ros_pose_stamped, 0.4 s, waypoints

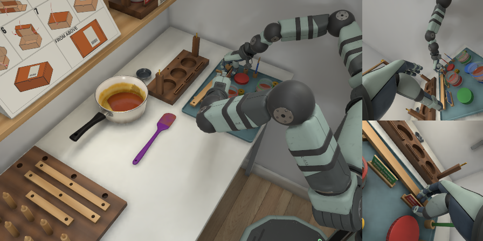R 588 -335 36, -1 0 -100, 100 1 -1, 18, tips 13 24 105, 20 55 105, 5 55 105, -9 34 56. L 488 -27 217, 16 -48 -86, -24 83 -50, 81, tips 13 10 103, 18 -89 104, 3 -90 105, -11 -90 102. Base. Camera 222 718 971, 32 -57 -76, -85 -52 3
right_pose: {position: {x: 0.5879, y: -0.3354, z: 0.0363}, orientation: {x: -0.702, y: -0.712, z: 0.006, w: 0.002}}
right_gripper: {position: 0.0180}
right_thumb: {thumb_x: 0.0128, thumb_y: 0.0243, thumb_z: 0.1045}
right_index: {index_x: 0.0198, index_y: 0.0548, index_z: 0.1053}
right_middle: {middle_x: 0.0051, middle_y: 0.0549, middle_z: 0.1050}
right_ring: {ring_x: -0.0085, ring_y: 0.0341, ring_z: 0.0559}
left_pose: {position: {x: 0.4875, y: -0.0267, z: 0.2171}, orientation: {x: -0.140, y: 0.955, z: -0.256, w: 0.045}}
left_gripper: {position: 0.0806}
left_thumb: {thumb_x: 0.0126, thumb_y: 0.0103, thumb_z: 0.1033}
left_index: {index_x: 0.0177, index_y: -0.0890, index_z: 0.1043}
left_middle: {middle_x: 0.0034, middle_y: -0.0895, middle_z: 0.1052}
left_ring: {ring_x: -0.0105, ring_y: -0.0901, ring_z: 0.1021}
base: {forward: 0.0000, left: 0.0000, turn_left: 0.000}

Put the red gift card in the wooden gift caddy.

right_pose: {position: {x: 0.5863, y: -0.3362, z: 0.0325}, orientation: {x: -0.703, y: -0.711, z: 0.004, w: 0.001}}
right_gripper: {position: 0.0182}
right_thumb: {thumb_x: 0.0127, thumb_y: 0.0245, thumb_z: 0.1043}
right_index: {index_x: 0.0198, index_y: 0.0550, index_z: 0.1054}
right_middle: {middle_x: 0.0051, middle_y: 0.0551, middle_z: 0.1050}
right_ring: {ring_x: -0.0085, ring_y: 0.0341, ring_z: 0.0560}
left_pose: {position: {x: 0.4855, y: -0.0268, z: 0.2181}, orientation: {x: -0.139, y: 0.955, z: -0.256, w: 0.046}}
